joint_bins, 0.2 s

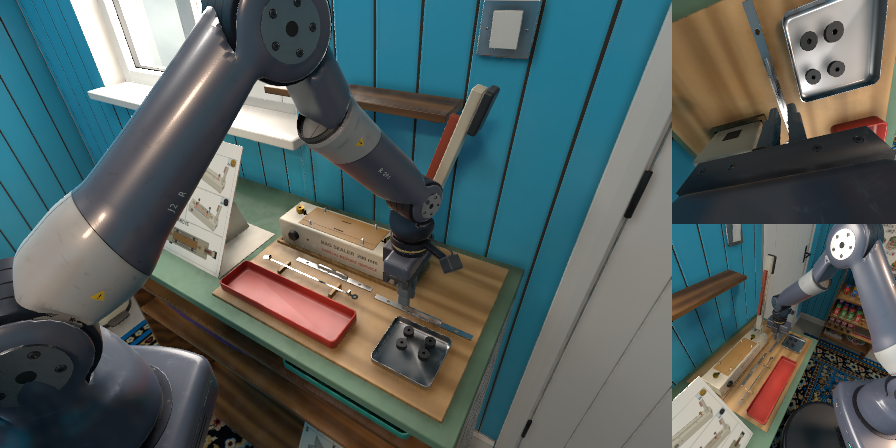R joints 55 57 80 0 42 68, 342 -409 54, 0 0 -100, -84 55 0, 13. Torso joints 584. Base. Camera -168 -311 600, 81 4 -59, 1 -100 -6

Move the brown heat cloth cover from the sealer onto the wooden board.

111 115 144 128 125 145 30 128 128 128 128
